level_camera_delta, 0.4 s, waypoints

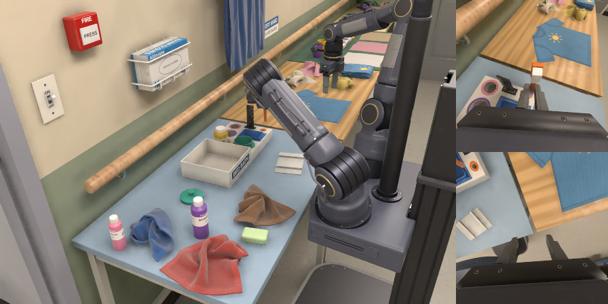R 387 607 1530, 0 100 0, 67 0 74, 58. L 122 667 1520, 18 71 69, 98 -4 -21, 10. Base. Camera 830, -2 50 86, 100 4 0

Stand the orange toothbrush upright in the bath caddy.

R500500500 L496525509501504504498 B500500500
